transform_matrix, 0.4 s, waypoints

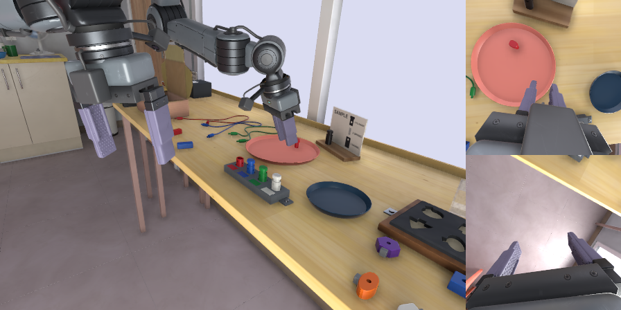R 386 39 164, 2 12 -99, 82 56 9, 94. L 294 436 75, 8 31 -95, 97 -25 0, 28. Base. Camera 752 -43 312, -75 52 -41, 56 83 1
right matrix: -0.570 0.821 0.021 0.386 0.817 0.564 0.120 0.039 0.087 0.085 -0.993 0.164; gripper: 0.094
left matrix: 0.240 0.967 0.081 0.294 0.916 -0.253 0.312 0.436 0.322 0.000 -0.947 0.075; gripper: 0.028
base: 0.000 0.000 0.000

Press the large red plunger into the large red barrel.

right matrix: -0.570 0.821 0.020 0.386 0.817 0.564 0.119 0.039 0.087 0.085 -0.993 0.164
left matrix: -0.226 0.971 -0.082 0.270 0.918 0.240 0.317 0.479 0.327 -0.004 -0.945 0.072
